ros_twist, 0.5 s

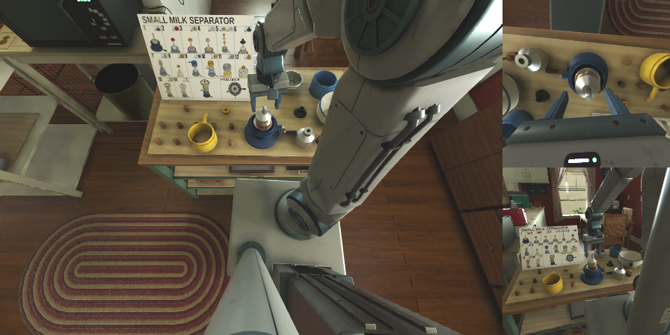R 396 127 184, 0 -1 -100, -21 98 -1, 69. Base. Head 3 69. Camera -22 153 678, 36 2 -93, 5 -100 0

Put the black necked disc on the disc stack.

twist: {linear: {x: 0.101, y: -0.149, z: 0.036}, angular: {x: 0.00, y: -0.01, z: -0.02}}
gripper: {position: 0.069}
cmd_vel: {linear: {x: 0.000, y: 0.000}, angular: {z: 0.000}}
head: {pan: 0.00, tilt: 0.00}
